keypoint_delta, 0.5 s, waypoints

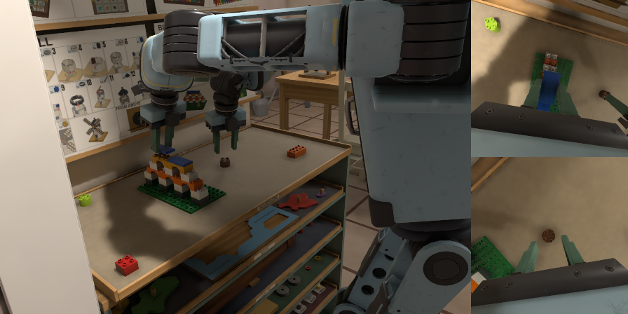R -51 429 1120, -7 98 16, 89 -1 45, 47. L -212 360 975, -19 97 17, 66 0 75, 31. Base. Camera 1305, -2 38 92, 100 5 0

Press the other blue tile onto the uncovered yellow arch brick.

R500499499 L503506502475502471515500516 B500500500
